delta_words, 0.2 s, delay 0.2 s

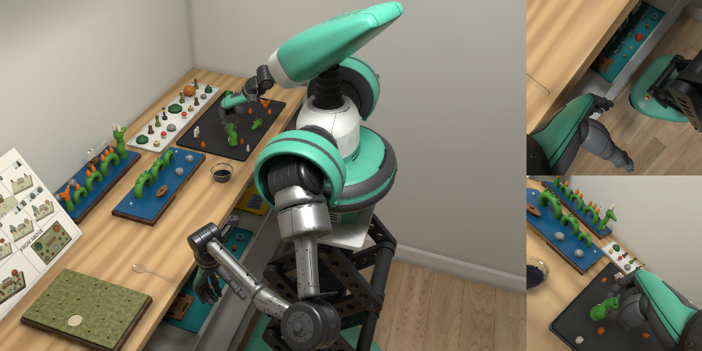R -103 940 1470, -5 100 2, -98 -5 20, 15, tips 14 31 124, 24 60 126, 7 62 125, -10 41 58, -21 40 53. L -79 1062 846, 54 78 -31, 60 -61 -51, 96, tips 15 12 123, 21 -106 124, 4 -106 125, -13 -107 122, -28 -104 102. Base. Camera 1035, 1 62 79, 100 -1 0

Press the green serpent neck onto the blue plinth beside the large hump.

R left 10 up 8 near 12 ccw 3 close 15t504518494i498489496m499491496r499502498l500502498 L right 0 B500500500
